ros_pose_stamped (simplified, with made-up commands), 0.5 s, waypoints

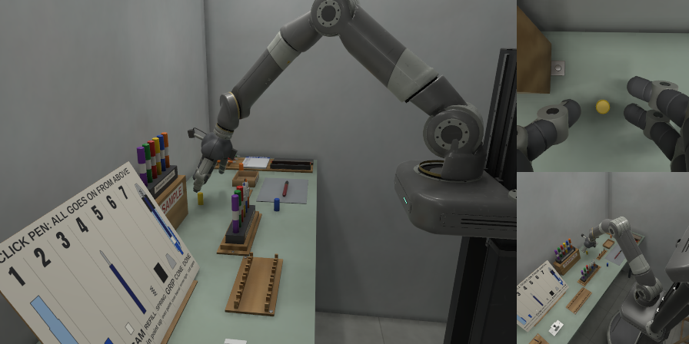R 737 -223 81, 42 -2 -91, -3 -100 0, 45, tips 0 -35 176, 30 33 178, 0 33 178, -30 125 157. Base. Camera 365 950 522, 15 -94 -32, -99 -15 -1
pose: {position: {x: 0.7371, y: -0.2232, z: 0.0809}, orientation: {x: 0.976, y: -0.016, z: 0.217, w: 0.005}}
gripper: {position: 0.0447}
thumb: {thumb_x: 0.0000, thumb_y: -0.0354, thumb_z: 0.1759}
index: {index_x: 0.0303, index_y: 0.0328, index_z: 0.1782}
middle: {middle_x: 0.0000, middle_y: 0.0327, middle_z: 0.1783}
ring: {ring_x: -0.0303, ring_y: 0.1248, ring_z: 0.1568}
base: {forward: 0.0000, left: 0.0000, turn_left: 0.000}

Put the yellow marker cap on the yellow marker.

pose: {position: {x: 0.7413, y: -0.2255, z: 0.0762}, orientation: {x: 0.973, y: -0.026, z: 0.227, w: 0.006}}
gripper: {position: 0.0452}
thumb: {thumb_x: 0.0000, thumb_y: -0.0358, thumb_z: 0.1759}
index: {index_x: 0.0303, index_y: 0.0321, index_z: 0.1781}
middle: {middle_x: 0.0000, middle_y: 0.0323, middle_z: 0.1780}
ring: {ring_x: -0.0303, ring_y: 0.1254, ring_z: 0.1564}
